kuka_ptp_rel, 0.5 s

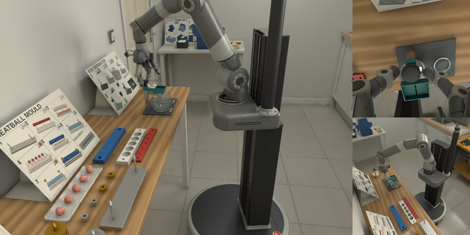R joints -19 23 -59 106 1 74 45, 491 -240 1046, 0 0 -100, -39 -92 0, 43, tips 0 -34 176, 30 121 161, 0 32 178, -30 118 163. Torso joints 733. Base. Camera 331 1247 1556, 0 -89 -45, -100 2 -5

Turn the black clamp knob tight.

PTP_REL {A1 10.78, A2 -4.74, A3 14.59, A4 0.07, A5 -6.93, A6 -1.89, A7 -51.78}
GRIP(43.6)
SET_index({index_x 0.0, index_y 1.2, index_z -0.9})
SET_ring({ring_x 0.0, ring_y 4.9, ring_z -4.5})
